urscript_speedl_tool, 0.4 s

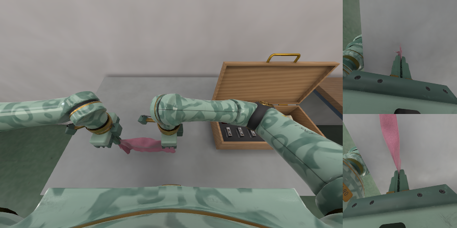R -7 437 178, 0 100 0, -1 0 100, 2. L -217 437 180, 0 100 0, 0 0 100, 2. Base. Head 0 54. Camera 591, 0 81 58, 100 0 0

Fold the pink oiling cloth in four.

speedl(in_tool([0.001, 0.038, 0.042, 0.00, 0.00, 0.00]), a=5) # right
rq_move(243) # right
speedl(in_tool([0.001, 0.036, 0.043, 0.00, 0.00, 0.00]), a=5) # left
rq_move(255) # left
set_base([0.000, 0.000, 0.000])
set_head([0.00, 0.00])
